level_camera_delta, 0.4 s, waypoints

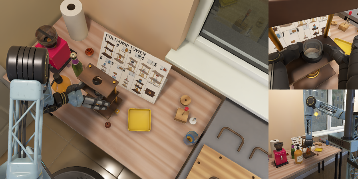R -154 1305 517, 84 37 40, 43 0 -90, 45, tips 0 -36 175, 30 106 172, 0 32 178, -30 99 175. Base. Camera 1505, 3 93 37, 100 -3 0

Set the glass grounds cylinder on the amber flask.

R500499501500500499499t500499500i500501499m500500500r500500500 B500500500
